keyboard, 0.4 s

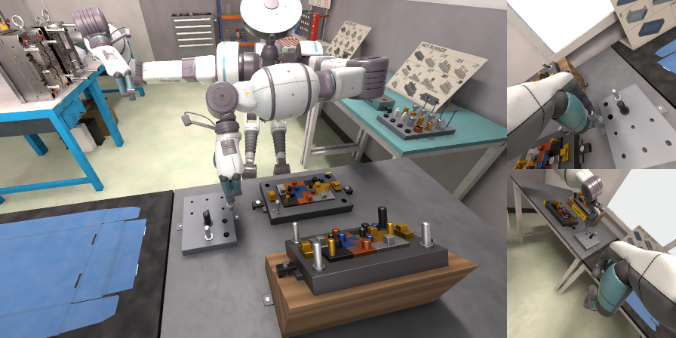R -447 326 790, 0 100 -1, 57 0 -82, 10, tips 24 37 133, 26 80 136, 9 54 93. L -70 459 438, 1 100 -4, -29 4 96, 0, tips 21 -45 153, 24 -73 154, 8 -52 82. Base. Camera 573, -1 64 77, 100 1 0

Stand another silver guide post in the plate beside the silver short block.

L> d57 r6 w60 k1
